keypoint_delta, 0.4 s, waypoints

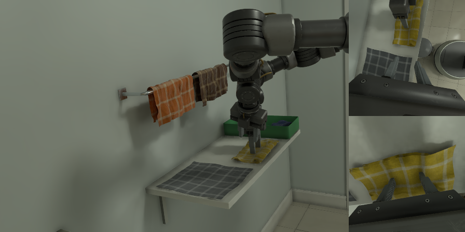R 268 500 1395, 0 100 1, 48 -1 87, 63. L 210 383 1197, 4 87 48, 80 27 -54, 42. Base. Camera 1339, -3 23 97, 99 12 0

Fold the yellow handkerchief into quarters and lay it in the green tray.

R500505500500501501500501501 L500500500 B500500500
